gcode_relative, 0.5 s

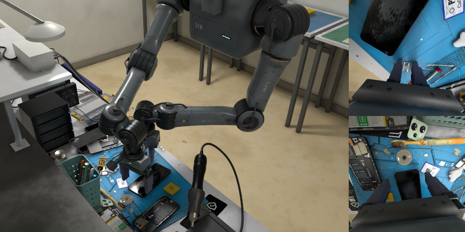R 490 73 49, -1 0 -100, 24 -97 0, 92. L 366 -39 15, 0 0 -100, 61 -79 0, 27. Base. Camera 946 801 910, -53 -63 -57, -76 64 1

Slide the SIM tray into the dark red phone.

T2 G91 G1 X-0.1 Y0.0 Z-1.2 A0.0 B0.0 C0.0 S23.6
